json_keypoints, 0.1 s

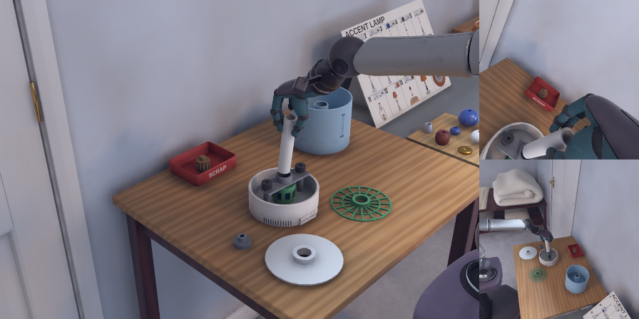R 537 66 216, 11 -1 -99, 99 0 11, 19, tips 15 28 124, 24 60 125, 6 64 125, -10 42 56, -22 42 51. Base. Camera -273 967 867, 63 -59 -52, -69 -72 -2
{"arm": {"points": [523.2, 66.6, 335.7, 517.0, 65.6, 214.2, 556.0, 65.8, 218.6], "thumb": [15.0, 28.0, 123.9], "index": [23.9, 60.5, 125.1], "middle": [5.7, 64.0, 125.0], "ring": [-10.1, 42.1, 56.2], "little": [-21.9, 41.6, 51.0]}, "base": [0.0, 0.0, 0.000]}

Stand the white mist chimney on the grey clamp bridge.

{"arm": {"points": [524.1, 65.1, 334.1, 525.3, 64.2, 213.4, 549.6, 64.3, 216.2], "thumb": [16.4, 43.9, 119.2], "index": [22.5, 52.8, 122.5], "middle": [5.5, 55.3, 121.4], "ring": [-10.2, 42.3, 56.1], "little": [-21.2, 40.8, 51.6]}}
